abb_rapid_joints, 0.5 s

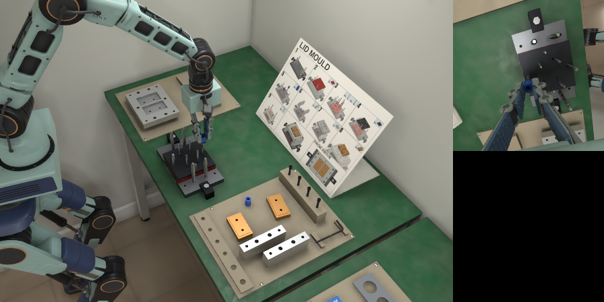R joints 15 30 12 103 -8 49 -100, 516 -46 114, 0 0 -100, -98 -18 0, 16. Torso joints 335. Base. Camera 267 -964 1059, 23 64 -73, 95 -32 1
MoveAbsJ [14.8,29.5,11.9,102.7,-7.6,48.5,-99.7], vmax, fine, tool0;
g_MoveTo 16.4;
Set_torso [335.0];
Set_base [0.0,0.0,0.0];

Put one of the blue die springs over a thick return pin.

MoveAbsJ [14.9,29.8,11.9,103.1,-7.7,47.9,-99.7], vmax, fine, tool0;
g_MoveTo 7.1;
